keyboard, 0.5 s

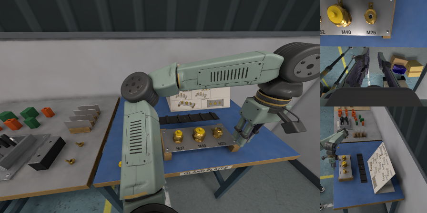R 283 299 233, 0 100 -1, 99 0 13, 22. Base. Camera 1323, 0 58 81, 100 0 0

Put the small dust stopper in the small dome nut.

> a91 f11 w10 z4
